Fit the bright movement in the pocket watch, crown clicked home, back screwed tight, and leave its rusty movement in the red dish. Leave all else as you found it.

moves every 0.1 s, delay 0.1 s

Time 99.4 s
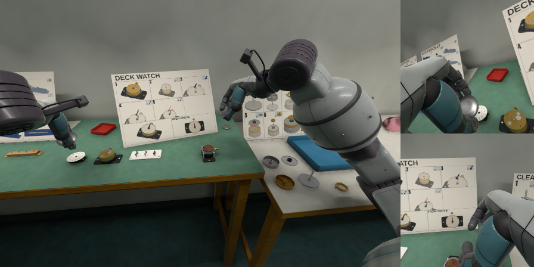C532 R518560376451587506502495600013t524534633i526582635m508554593e631588325 L402566350486593533565533432045t522476653i529411654m506411654e361517218

R480512495501497491500e495480515
R484513496501498491500e496480513
R487514496502498492500e500480509
R490514496502498492500e500479508 Lt500485497
R494514497502499491500e499479508
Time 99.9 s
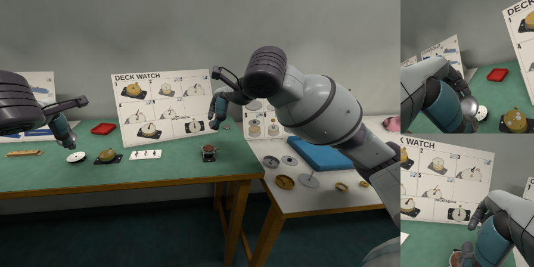C532 R510567374466594507497492600013t524534633i526582635m508554593e630576331 L402566350486593533565533432045t522476653i529411654m506411654e361517218

R497514498501500492500e501479506
R499515499501500492500e503480504
R502514500501500492500e503481503
R504513500501500493500e505482501
R505513500501501493500e505484501
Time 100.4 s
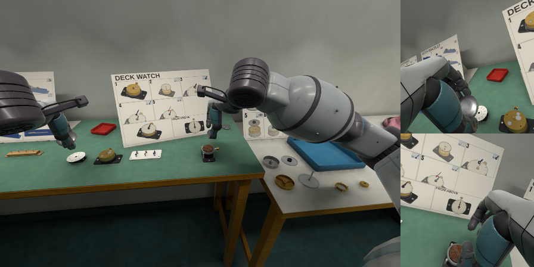C532 R510575373481598509496490599013t524534633i526582635m508554593e630566334 L402566350486593533565534432045t521476653i529411654m506411654e361517218

R506512500501501494500e504485500
R507512501501501494500e503487500
R508511501501501494500e505488499
R508510501501502495500e505489499
R508508501500502496500e504490499
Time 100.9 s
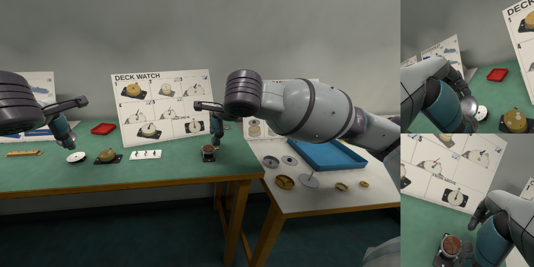C532 R515582374492599512497488599013t524534633i526582635m508554593e632559334 L402566350486593533565534432045t521476653i529411654m506411654e361517218

R508508500500501496500e505492498
R507507501500501497500e503494498
R506506501500501497500e502495499
R505505501e503496498 Lt502485498
R504503500501500498500e501496499
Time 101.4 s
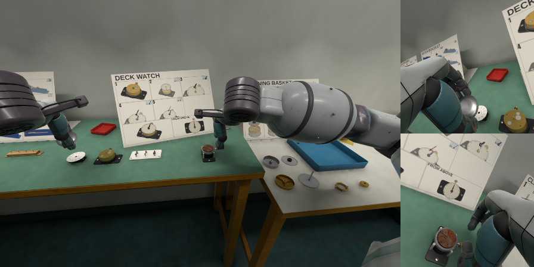C532 R518585375497599512498488599013t524534633i526582635m508554593e634556333 L402566350486593533565534432045t521476653i529411654m506411654e361517218

Re500498500
R501501500
hold
hold
hold
R500512501
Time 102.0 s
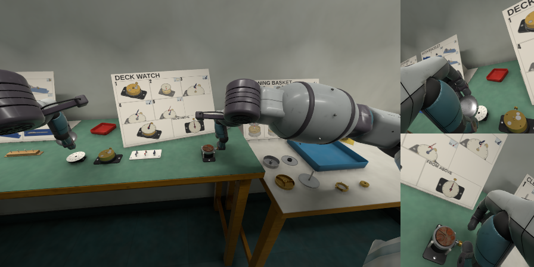C532 R519586374499599512498488599013t524534633i526582635m508554593e635555332 L402566350486593533565534432045t521476653i529411654m506411654e361517218

R500523502
R501525502
R501519501
R501511500
hold
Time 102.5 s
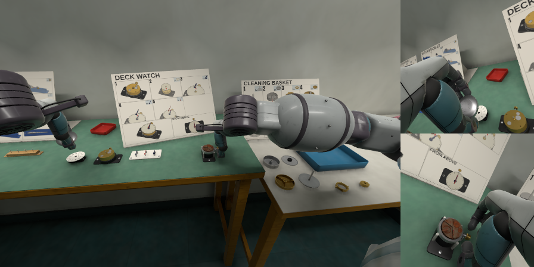C532 R519596375499599512498488599013t524534633i526582635m508554593e636557331 L402566350487593533565533432045t521476653i529411654m506411654e361517218

hold
Rt500502500i500499500
Rt500505500i500496500
hold
Ri501495500
Ri501495500
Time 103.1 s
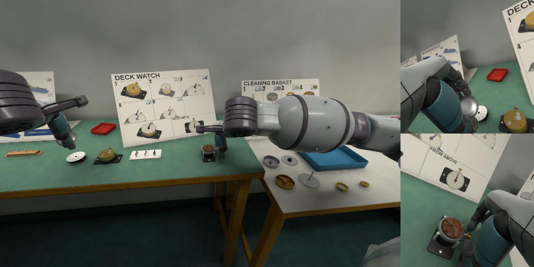C532 R520595375499599512498488599007t524539633i526579635m508554593e636556331 L402566350486593533565534432045t521476653i529411654m506411654e361517218

Rt500501500
Rt500502500i500495500
Rt500503500i500496500
Rt500504500i500496500
Rt500504500i500498500
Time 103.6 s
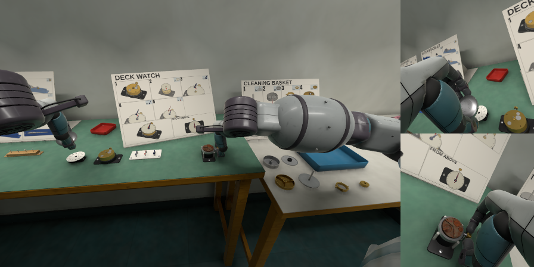C532 R520595375499599512498488599001t524541633i527572635m508554593e636556331 L402566350486593533565534432045t521476653i529411654m506411654e361517218

Rt500502499i500498499
Rt501507496i502493496m500500497
Rt502512493i503488493m500499496
Rt502513493i503487493
Rt502514493i502486493m500500496
R500500500m500500496
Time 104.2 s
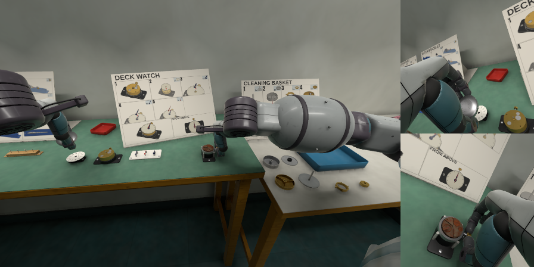C532 R520596375499599512498488599000t525544632i529569635m508554589e636556331 L402566350486593533565534432045t521476653i529411654m506411654e361517218

R501500500m500500496
R503500500m500500496
R503500500
R504500500m500500496
R505500500
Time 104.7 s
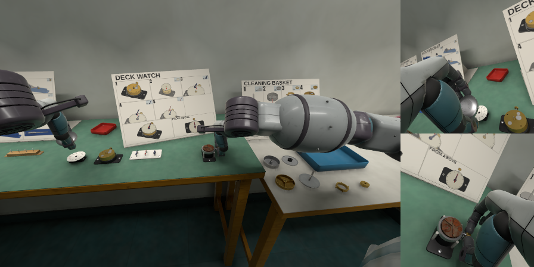C532 R521595375499599512498488599000t525544632i529569635m508554583e637556330 L402566350487593533565533432045t521476653i529411654m506411654e361517218

Rm500501497
hold
hold
R499500500500499500500t502510496i501490495m500501499
Rt501503499i500496498m501500500
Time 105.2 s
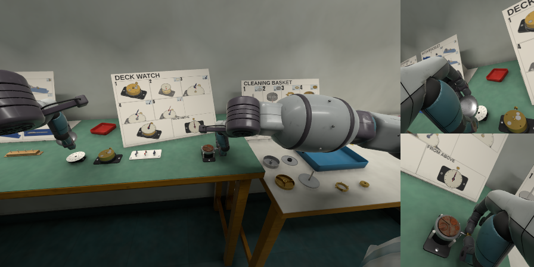C532 R521596375499599512498488599000t524544632i529569635m508555579e638555330 L402566350487593533565533432045t521476653i529411654m506411654e361517218

R500500500500499500500t500499500i499500500m500499501
Ri499500500m500499501
Rt500500499i500501499
R500499500t500500499
R500490500t500497499i500503499
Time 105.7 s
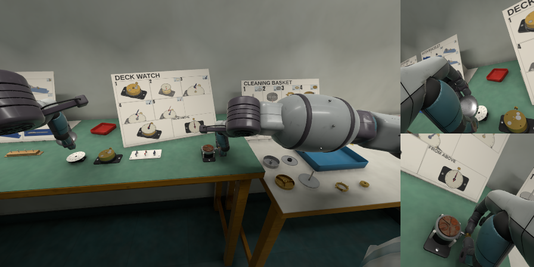C532 R521595375499599512497488599000t524542632i529572635m509555580e638555329 L402566350486593533565534432045t521476653i529411654m506411654e361517218

R499481500t500493500i499509500m500500504
R492480499498499500500t500489502i498512500m500500507
R485485498496498499500t500489502i497512500m500499509
R478493498495496498500t500489502i497510500m500500507e478514518
R475500498495495499500t500491501i498509500m500500505e477513517
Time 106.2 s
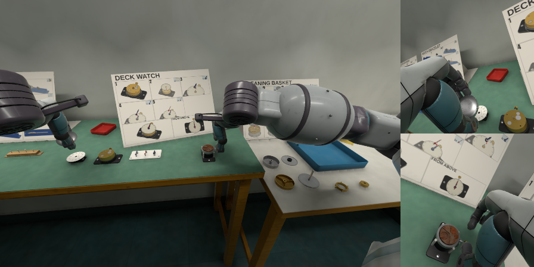C532 R516588375499600508494492599020t524529634i526586635m509554589e632558335 L402566350486593533565534432045t521476653i529411654m506411654e361517218

R480506498496496499500t500495499m500501503
R489509499497497500500
R496510499t500500499m500500501
R499509499
R500506499500500500500
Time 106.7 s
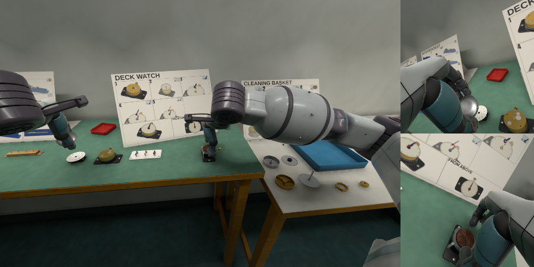C532 R510592374499600503489497599028t524524633i525592635m509554593e627562338 L402566350486593533565534432045t521476653i529411654m506411654e361517218

R500502500
hold
Lt503485497
Rt500501500i500498500
Rt500504500i500495500
